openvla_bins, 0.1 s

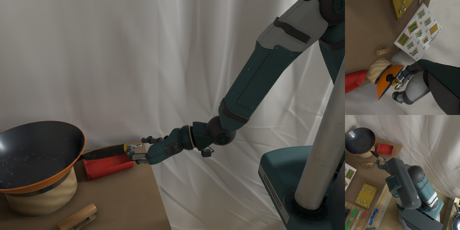R -94 88 742, -73 -11 68, -62 52 -58, 35, tips 15 22 124, 24 72 125, 6 71 125. Base. Camera 1468, 1 -85 -52

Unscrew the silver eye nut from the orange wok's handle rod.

127 128 128 91 137 139 93 128 128 128 128 128 128 128 128 128 128 128 128
